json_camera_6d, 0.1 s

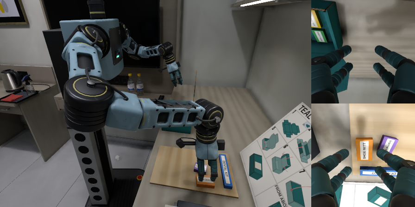R 168 223 564, 12 89 44, 15 -46 88, 47, tips 19 -32 131, 19 31 130, -19 31 131, -19 -30 131. L 145 -138 1075, 39 84 37, 16 -46 88, 40, tips 19 28 131, 19 -28 131, -19 -28 131, -19 28 131. Base. Camera 1389, -2 -89 -46
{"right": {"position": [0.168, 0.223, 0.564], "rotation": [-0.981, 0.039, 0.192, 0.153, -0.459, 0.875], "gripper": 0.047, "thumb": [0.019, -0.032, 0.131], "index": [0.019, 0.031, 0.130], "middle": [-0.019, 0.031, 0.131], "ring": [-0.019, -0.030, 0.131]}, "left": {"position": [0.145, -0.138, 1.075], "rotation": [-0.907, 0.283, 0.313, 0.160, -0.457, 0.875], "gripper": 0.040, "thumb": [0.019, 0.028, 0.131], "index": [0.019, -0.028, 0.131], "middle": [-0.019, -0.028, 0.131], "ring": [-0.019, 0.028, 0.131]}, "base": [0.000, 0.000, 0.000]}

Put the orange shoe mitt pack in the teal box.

{"right": {"position": [0.170, 0.249, 0.577], "rotation": [-0.982, 0.043, 0.184, 0.145, -0.459, 0.877], "gripper": 0.051, "thumb": [0.019, -0.034, 0.131], "index": [0.019, 0.034, 0.131], "middle": [-0.019, 0.035, 0.131], "ring": [-0.019, -0.034, 0.131]}, "left": {"position": [0.145, -0.138, 1.075], "rotation": [-0.907, 0.282, 0.312, 0.160, -0.455, 0.876], "gripper": 0.040, "thumb": [0.019, 0.027, 0.131], "index": [0.019, -0.028, 0.131], "middle": [-0.019, -0.028, 0.131], "ring": [-0.019, 0.028, 0.131]}, "base": [0.000, 0.000, 0.000]}
